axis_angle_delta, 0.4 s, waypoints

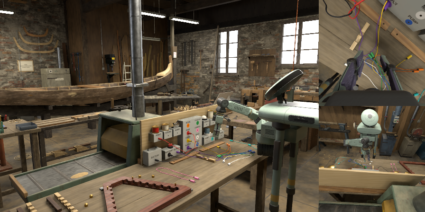R 608 3 186, 16 10 -98, 58 -81 1, 45. Base. Camera -392 1554 698, 71 -68 -16, -70 -72 -2

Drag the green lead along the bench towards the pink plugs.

position: -6.9 -8.3 -2.9; rotation: -0.09 0.09 0.99 31.5
base: 0.0 0.0 0.0
